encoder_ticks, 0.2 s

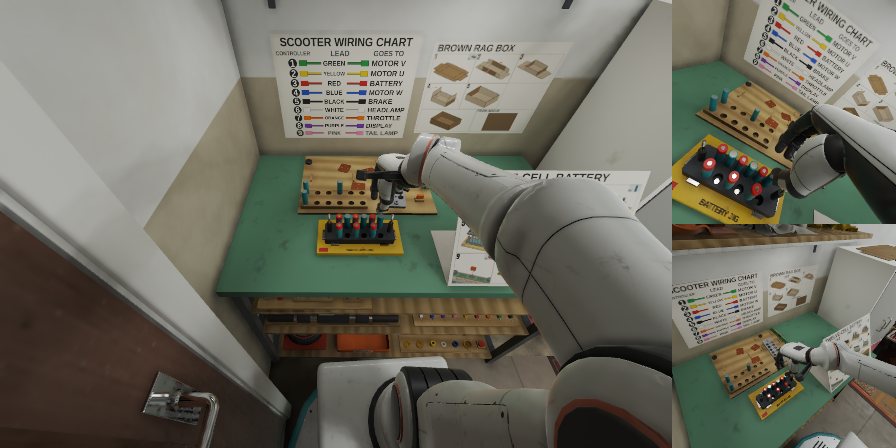R joints 6 -17 132 7 27 -18, 541 4 131, 10 8 -99, 99 -6 10, 27, tips 21 42 176, 33 91 178, 9 91 178, -14 57 93, -30 55 84. Torso joints 371. Base. Camera 18 152 635, 66 -3 -75, -5 -100 0
2111,1856,3546,2128,2355,1842,27,21,42,176,33,91,178,9,91,178,-14,57,93,-30,55,84,371,0,0,2048

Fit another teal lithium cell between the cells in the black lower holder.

2055,1934,3472,2009,2361,1983,27,21,42,176,34,92,178,9,91,178,-14,56,93,-30,55,83,371,0,0,2048
